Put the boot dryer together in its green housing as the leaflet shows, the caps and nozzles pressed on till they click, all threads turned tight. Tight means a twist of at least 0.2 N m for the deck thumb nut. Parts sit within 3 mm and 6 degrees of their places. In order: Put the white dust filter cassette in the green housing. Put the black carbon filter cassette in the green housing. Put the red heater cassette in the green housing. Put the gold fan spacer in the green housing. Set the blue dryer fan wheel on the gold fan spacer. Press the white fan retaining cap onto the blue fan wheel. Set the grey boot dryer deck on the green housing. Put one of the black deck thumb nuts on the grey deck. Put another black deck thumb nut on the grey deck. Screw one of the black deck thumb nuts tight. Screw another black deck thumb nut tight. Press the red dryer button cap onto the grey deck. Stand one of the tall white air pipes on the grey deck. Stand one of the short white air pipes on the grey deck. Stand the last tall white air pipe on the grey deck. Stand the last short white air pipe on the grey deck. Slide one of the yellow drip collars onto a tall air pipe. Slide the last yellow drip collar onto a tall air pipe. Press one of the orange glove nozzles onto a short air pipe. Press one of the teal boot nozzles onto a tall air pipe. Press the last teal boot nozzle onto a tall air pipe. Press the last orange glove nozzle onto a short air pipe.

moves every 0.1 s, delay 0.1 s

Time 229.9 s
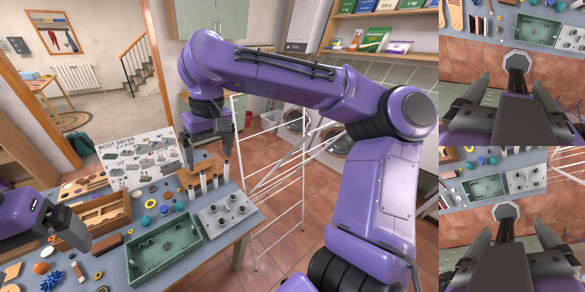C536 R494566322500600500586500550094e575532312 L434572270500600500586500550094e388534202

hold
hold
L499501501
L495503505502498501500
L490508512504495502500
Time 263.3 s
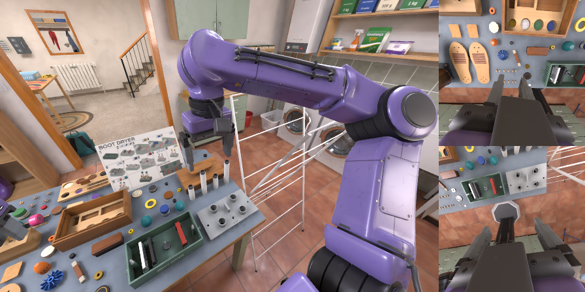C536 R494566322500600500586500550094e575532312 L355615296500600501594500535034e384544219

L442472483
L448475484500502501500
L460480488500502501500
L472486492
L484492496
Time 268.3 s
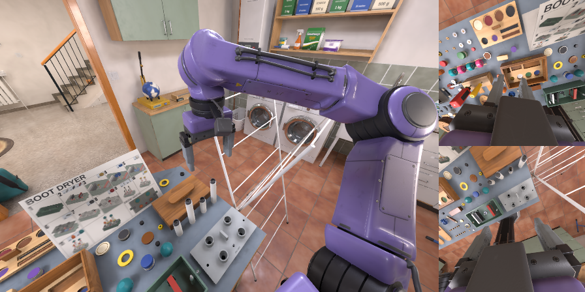C536 R494567322500600500586500550094e572532315 L328602289500600500595500531034e381550224

B450504423
B448504421
B446504418
B445504417
R500499498 B444505414
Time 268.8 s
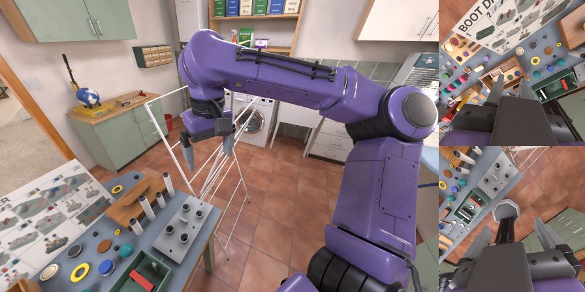C536 R494567322500600500586500550094e571532316 L328602289500600500595500531034e381550224

B443505413
B442505413
B442505414
B443505413
B444505414
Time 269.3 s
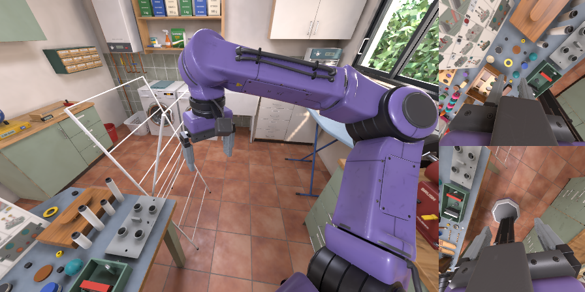C536 R494567322500600500586500550094e570532316 L328602289500600500595500531034e381550224

B445505416
B446505419
B448505422
B450504426
B453504429
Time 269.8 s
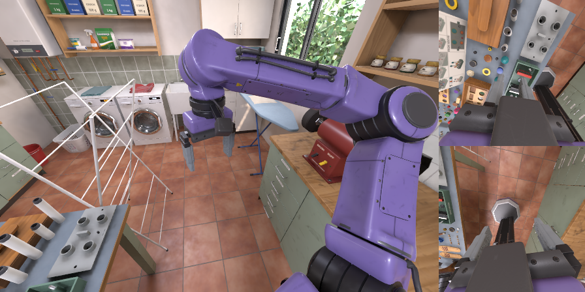C536 R494566322500600500586500550094e575532312 L328602289500600500595500531034e382550226

B455504433
R498500500 B458503437
L499501500 B461503444
B465503449
L499501499 B469502454
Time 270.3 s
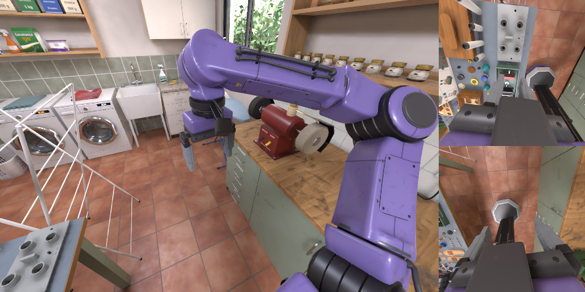C536 R494566323500600500586500550094e572532315 L328602289500600500595500531034e381550224

B473502463
L498501499 B477502469
B481501474
R498500500 B486501482
B490501487
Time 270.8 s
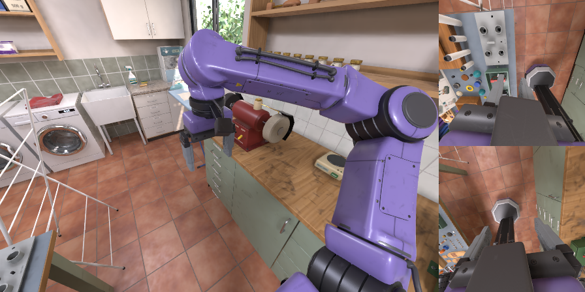C536 R494566323500600500586500550094e574532313 L328602289500600500595500531034e382550225

R497500501 L498501500 B495501492
B499501497
B500501503
B500501508
B500501515
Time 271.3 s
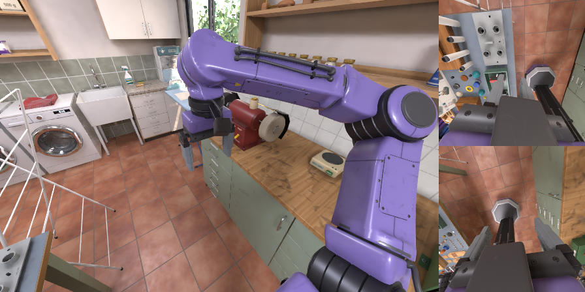C536 R494566322500600500586500550094e575532312 L328602289500600500595500531034e383550225

B500501523
L500499498 B500501529
R499500499 L499500498 B500501535
B500501541
B500501546
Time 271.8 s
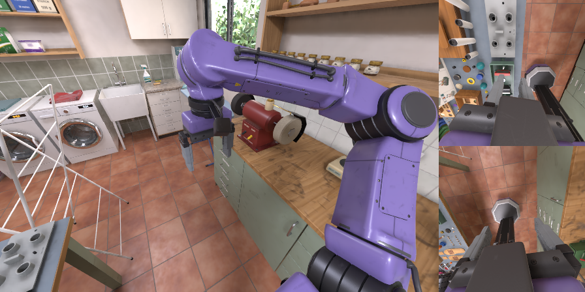C536 R494566322500600500586500550094e575532312 L328602288500600500595500531034e382550225

B500501552
B500501556
R499500499 L500500499 B499501561
B499501566
L500500498 B499501571
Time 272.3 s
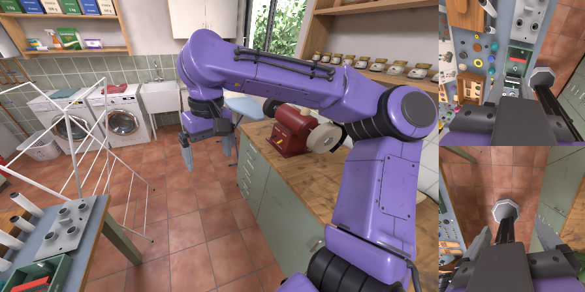C536 R494567322500600500586500550094e577532310 L328602288500600500595500531034e383550227

B500501575
B499501577
B499501579
B499501582
L500499499 B500501586
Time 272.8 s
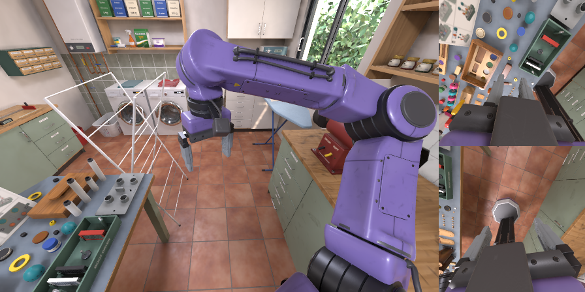C536 R494567322500600500586500550094e575532312 L328602288500600500595500531034e382550224

B499501587
B499501588
B499502589
B499502590
B499502589
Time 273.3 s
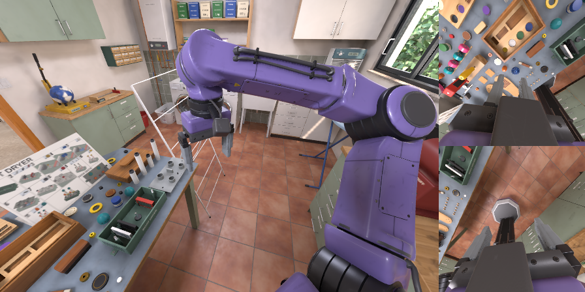C536 R494567322500600500586500550094e578532310 L327602288500600500595500531034e383550228

B498502589
B498502588
B499502587
L501499499 B499502586
B498502583
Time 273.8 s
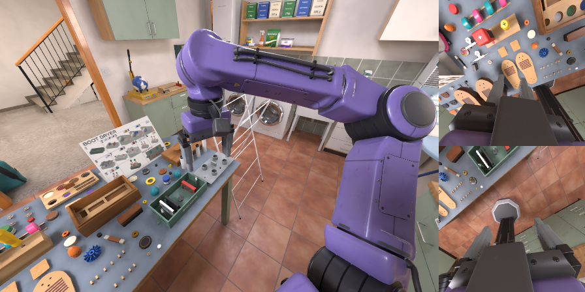C536 R494566322500600500586500550094e578532310 L327602288500600500595500531034e382550228

B498502580
B498502578
B498503574
B497503570
B498503567
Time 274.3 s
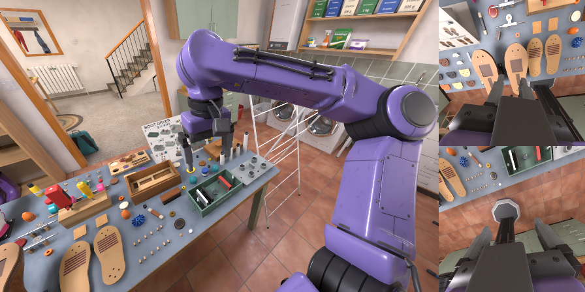C536 R494567322500600500586500550094e575532312 L327602288500600500595500531034e382550224

L501499501 B498503563
B499503558
B498503552
L501500501 B499503547
B499503542
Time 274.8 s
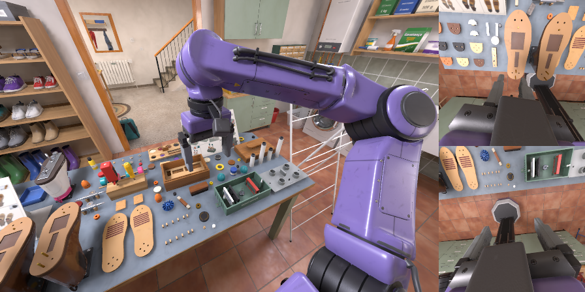C536 R494567322500600500586500550094e576532311 L328602288500600500595500531034e383550226

B499503536
B499503529
R502500500 B499503524
L501499501 B500503518
R502500501 L501500502 B500503512
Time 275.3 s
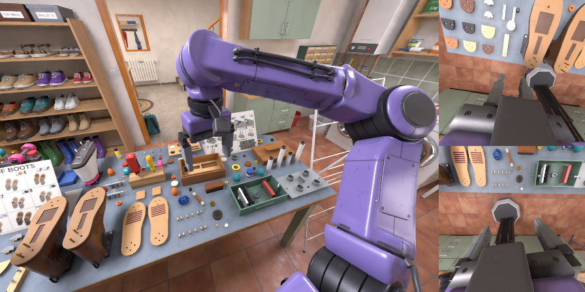C536 R494566322500600500586500550094e575532312 L328602288500600500595500531034e382550225

hold
hold
hold
L501499500
hold
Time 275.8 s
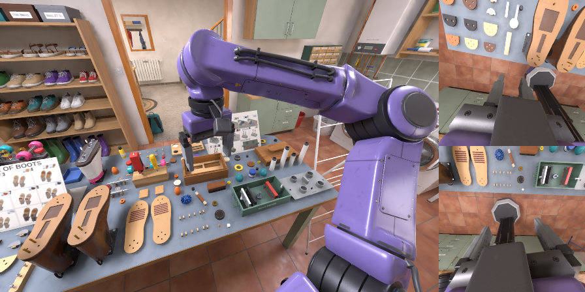C536 R494567323500600500586500550094e575532312 L328602289500600500595500531034e382550225

hold
hold
hold
R492509500499500500460 L512507499502501495492 B500500500
R482519500499500499460 L526515497505501489500
R472534499498499499460 L543525495508501481500
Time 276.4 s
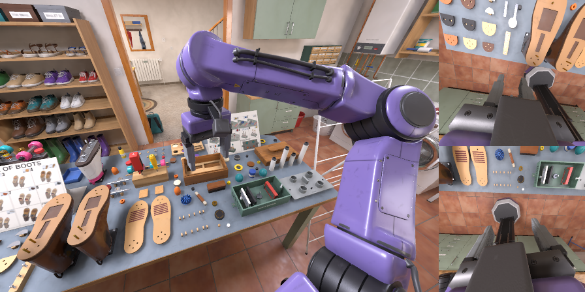C536 R493568323500600500586500550067e574532312 L329603289502600501595498531026e382550224

R466546499497499498480e472510519 L555529494511500475500
R467557499497499498500e472516522 L565531493512499470500
R471563500497499498500e473520523 L571527493513498467500
R477565499497499499500e477522521 L574522494514496464500
R482566499497499499500e479524521 L575517494514493462500
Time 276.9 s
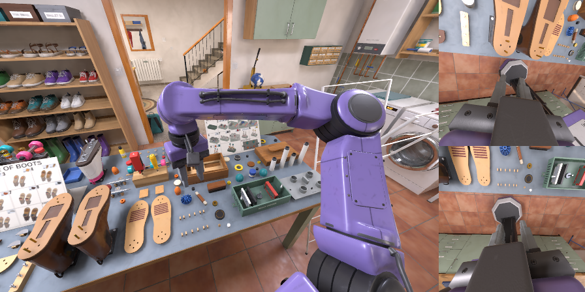C536 R481588323504600496586499551034e564536319 L354615286538591516587459528026e377553208

R486568498497499499500e481526520 L572511495514490461500
R488569499497499499500e481528519 L567506496513487460500
R490570499496499499500e482530517 L558501499512484460500
R492570499496499498500e482531516 L549498501510482460500
R495569499497499498500e484533515 L539496503508479461500
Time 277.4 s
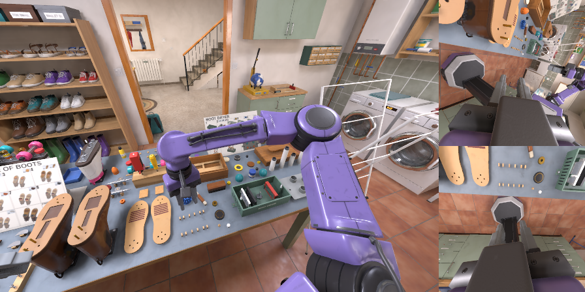C536 R475617322506599491585500552034e555547328 L381619285574554541546416527026e374566190

R497569499497499498500 L529497505506478461500
R498566499497499499500 L518499507504476462500
R498560499497499499500 L508501508502474463500
R499547499e491526507 L499506510499473464500
R500533500 L492511510497472465500
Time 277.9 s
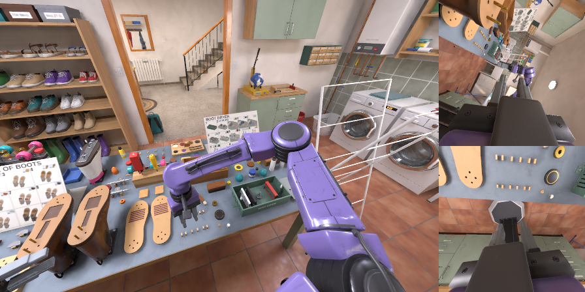C536 R473646322509599486584500554034e546562333 L391618288570505571481405526026e376580176

R501519500 L485518510495472466500
R501509500500500500500 L480524509493472467500
L476532508491472468500
L473539506489471469500
L472547504487471469500
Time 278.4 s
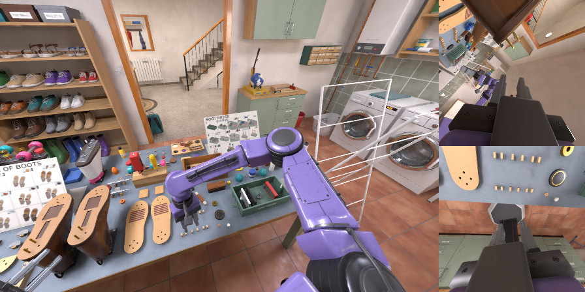C536 R473651322509598485584500554034e546565334 L383628292534488593431429516026e376582176

L473553502486472470500
L475559499484473470500
L477564497483473470500
L480568494481474470500
L485571492480474470500
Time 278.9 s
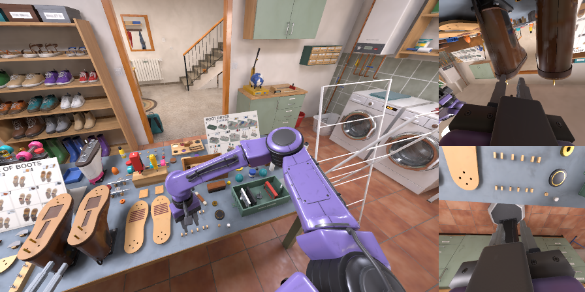C536 R473651322509599486584500554034e546565334 L373650292497502600407464498026e374584182

L491570490481476472500
L496564489482479474500
L499552490485484479500
L500537492489488485500
L501521495493493491500
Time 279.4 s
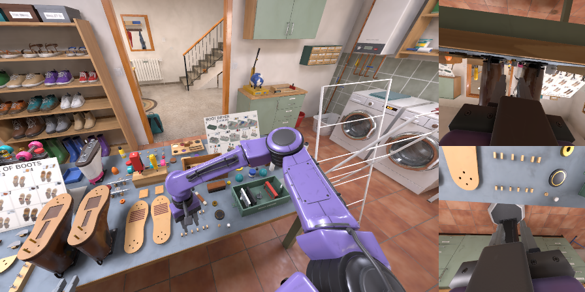C536 R473651322509598486584500554034e546565334 L370676287474532591404496474026e373588192

hold
L500502500499499499500
hold
hold
hold
L498500508
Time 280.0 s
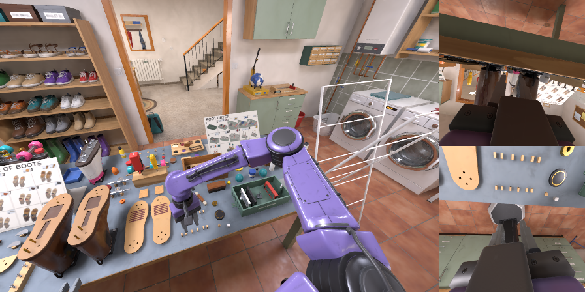C536 R473651322509598485584500554034e546565334 L370680287472537588405500470026e372589194

L495501517
L493502525
L491504529
L491504530
L490504530
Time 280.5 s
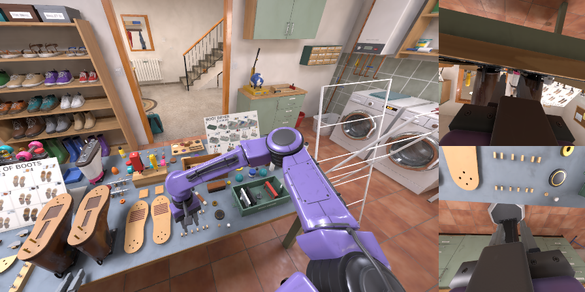C536 R473651322509598485584500554034e546565334 L367681296472537588405500470026e372591202

L490503530
L491503530
L491503530
L491503529
L492503526
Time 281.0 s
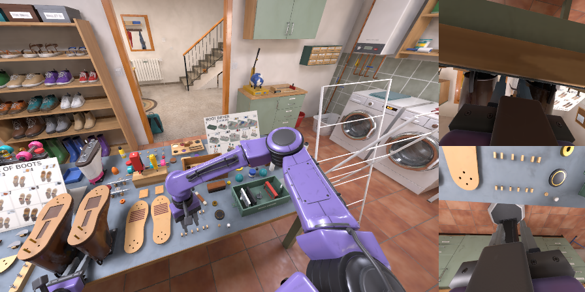C536 R473651322509599486584500554034e546565334 L364682307472537589405500470026e373592211

L493502521
L496501514
L498500506
hold
hold
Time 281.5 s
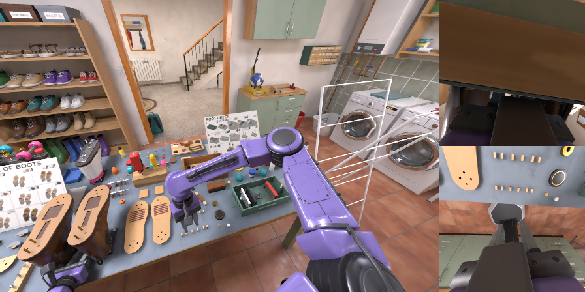C536 R473651322509598485584500554034e546565334 L362683314472537588405500470026e375594217

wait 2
L499500501
L499500503
L498500505
L498501506
L498501506
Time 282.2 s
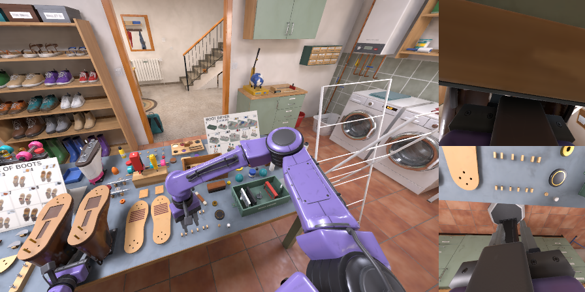C536 R473651322509598485584500554034e546565334 L361683316472537588405500470026e375594218

L499501506
hold
L499500502
L500500500
hold
hold
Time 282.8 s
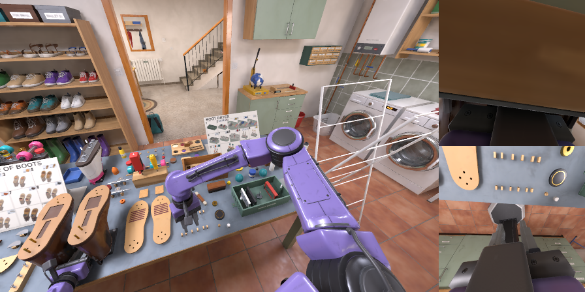C536 R473651322509598486584500554034e546565334 L361683317472537589405500470026e375595219

hold
hold
hold
L500500500500500500474
hold
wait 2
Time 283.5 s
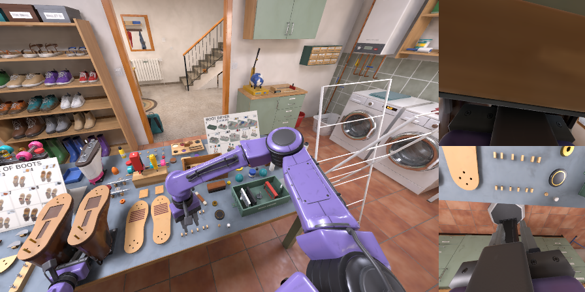C536 R473651322509598485584500554034e546565334 L361683317472537589405500470017e375595219

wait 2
L503498493
L506496484
L509494473
L511493465
L512493461
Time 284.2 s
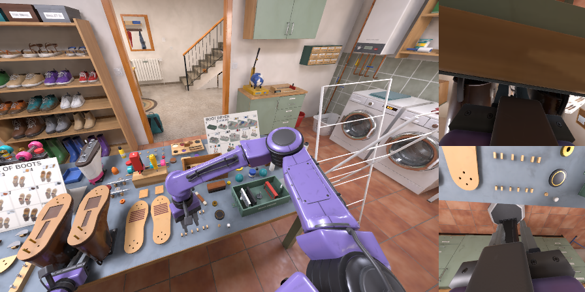C536 R473651322509598485584500554034e546565334 L363682311472538588405500470017e374593216

L513494459
L514494459
L517494460500501500500
L527494466500503500500
L539493475500507500500
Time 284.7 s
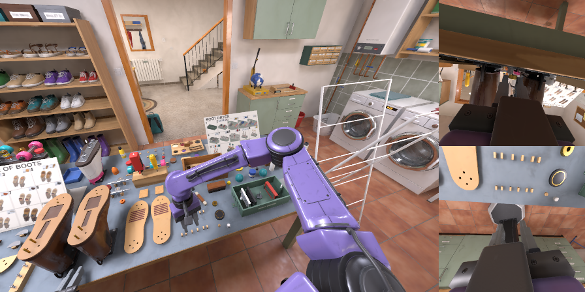C536 R473651322509598485584500554034e546565334 L369680294472538588405500470017e372590201

L552493490500511500500
L561494504500514500500
L565496515500515500500
L566498520500516500500
L563499524500516500500
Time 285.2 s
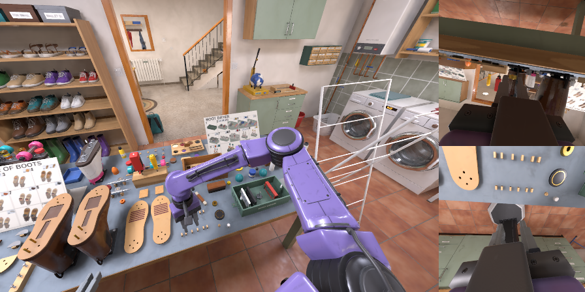C536 R473651322509598485584500554034e546565334 L394677293489538592401500488017e372590200

L561501526500516500500
L557504528500516500500
L554506529500515500500
L549507530500514500500
L545507529500513500500
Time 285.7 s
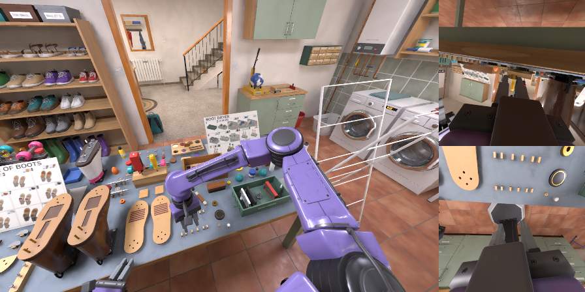C536 R473651322509598486584500554034e546565334 L415679304508537592400500508017e374592214

L535506524500511500500
L526505517500508500500
L515502509500505500500
L507501504
hold
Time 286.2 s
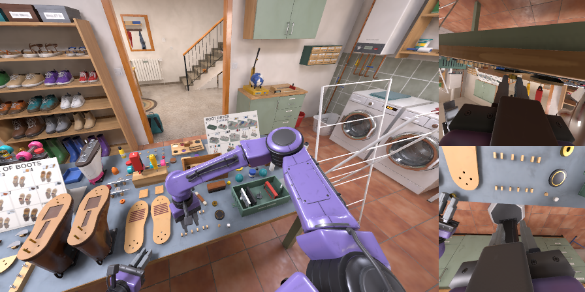C536 R473651322509598485584500554034e545565334 L428681312519537591402500521017e377595226

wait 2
L500502500
L500504501
L500505501
L500506501
L500506501
